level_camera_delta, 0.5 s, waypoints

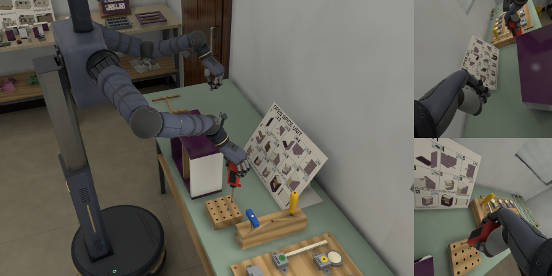R 119 998 1052, 0 100 0, 93 0 -37, 35, tips 14 21 124, 21 70 126, 5 71 125, -12 71 122, -28 66 109. L 34 881 1459, -2 100 -1, -80 -1 60, 0, tips 16 -44 118, 25 -46 124, 7 -47 123, -10 -43 56, -22 -42 51. Base. Camera 2086, 0 63 78, 100 -1 0

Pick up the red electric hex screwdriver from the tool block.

R500505499500500500485t503550476i499470488m500482493r500492498l500500500 L501500499500500500501t498507503i499496502m499498502r500501501l501501501 B500500500
